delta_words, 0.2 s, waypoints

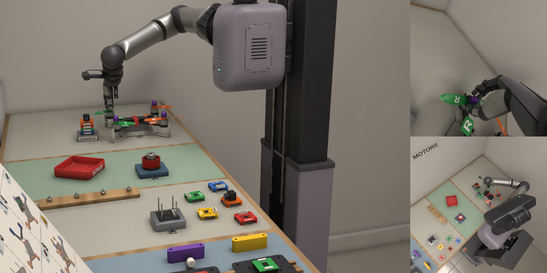R -314 450 1712, 1 100 -1, -24 1 97, 19, tips 13 23 105, 20 56 105, 5 55 105, -9 36 47. Base. Camera 523, 0 31 95, 100 1 0

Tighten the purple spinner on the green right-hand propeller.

R near 2 ccw 36 tipleft 1 open 1t500501500i500500500m500500500r500500502 B500500500
